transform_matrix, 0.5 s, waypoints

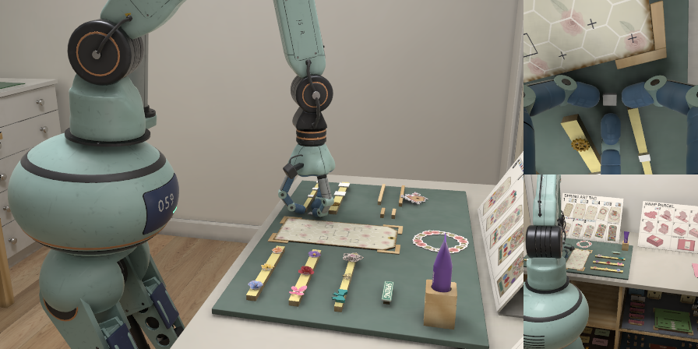R 362 100 14, 0 0 -100, -71 70 0, 23, tips 0 -19 132, 17 10 132, -17 10 133. Base. Camera 588 -985 446, -28 91 -30, 96 28 -2
matrix: -0.702 -0.712 0.003 0.362 -0.712 0.702 -0.002 0.100 -0.001 -0.004 -1.000 0.014; gripper: 0.023; thumb: 0.000 -0.019 0.132; index: 0.017 0.010 0.132; middle: -0.017 0.010 0.133
base: 0.000 0.000 0.000

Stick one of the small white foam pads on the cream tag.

matrix: -0.702 -0.712 0.005 0.363 -0.712 0.702 -0.002 0.100 -0.003 -0.005 -1.000 0.011; gripper: 0.014; thumb: 0.000 -0.014 0.132; index: 0.013 0.008 0.132; middle: -0.013 0.007 0.133
